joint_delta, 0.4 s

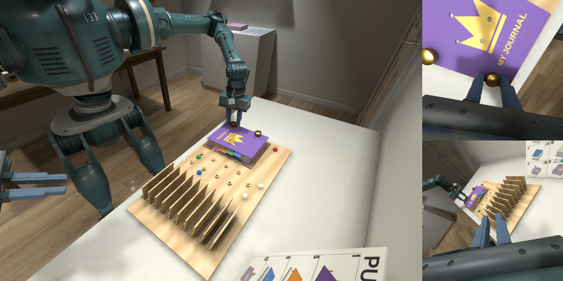R joints 72 78 -86 120 -41 33 -42, 415 -164 236, 26 87 -42, 80 -43 -41, 12. L joints 20 85 -43 117 76 -72 -38, 329 400 66, 0 -2 -100, -94 -35 1, 30. Torso joints 387. Base. Camera 777 -105 522, -59 50 -63, 66 75 -2

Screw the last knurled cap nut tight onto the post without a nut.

L488499513499500501983500 B500500500
